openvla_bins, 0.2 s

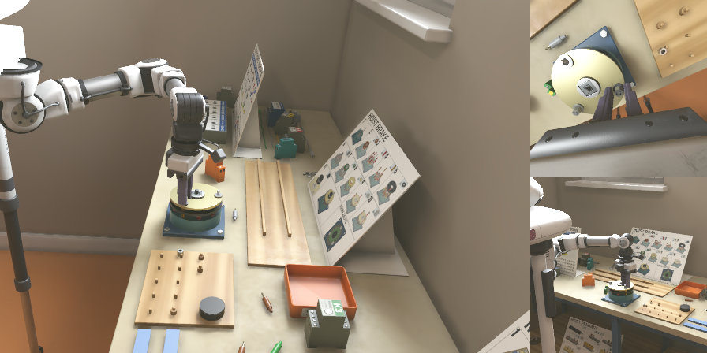R -192 48 1152, -11 89 45, -21 42 -88, 21. Base. Camera 684, 11 -89 -45

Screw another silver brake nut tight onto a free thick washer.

128 128 128 137 53 90 48 128 128 128
